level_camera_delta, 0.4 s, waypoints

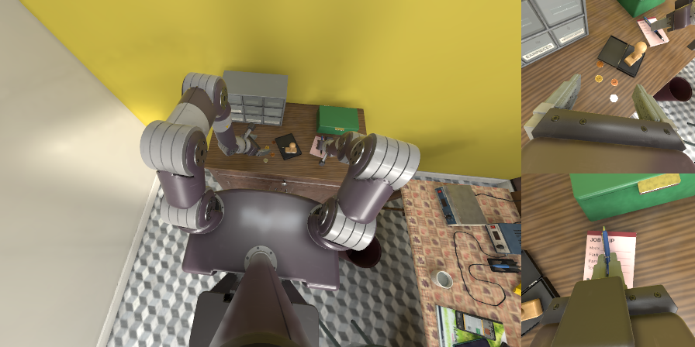R 347 854 507, 10 81 58, 99 0 -16, 9. L 0 747 442, 56 70 44, 62 0 -79, 94. Camera 881, 0 93 36, 100 0 0

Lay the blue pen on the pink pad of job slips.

R500500500500502500513 L500500500500501501500
